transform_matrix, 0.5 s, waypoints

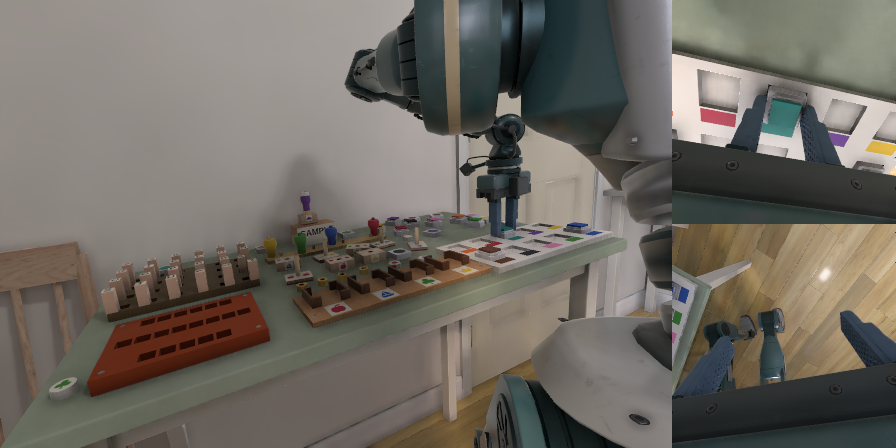R 384 -271 235, 0 0 -100, 0 -100 0, 110. L 398 125 28, 0 0 -100, 71 -70 0, 36. Base. Camera -361 210 211, 91 37 -20, 36 -93 -10
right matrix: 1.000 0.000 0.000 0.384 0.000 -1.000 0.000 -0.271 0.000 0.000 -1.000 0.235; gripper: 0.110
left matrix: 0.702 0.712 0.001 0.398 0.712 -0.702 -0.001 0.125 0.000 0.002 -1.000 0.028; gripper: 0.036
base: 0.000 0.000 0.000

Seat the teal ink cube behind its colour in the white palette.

left matrix: 0.702 0.712 0.001 0.398 0.712 -0.702 -0.001 0.125 0.000 0.002 -1.000 0.024; gripper: 0.048
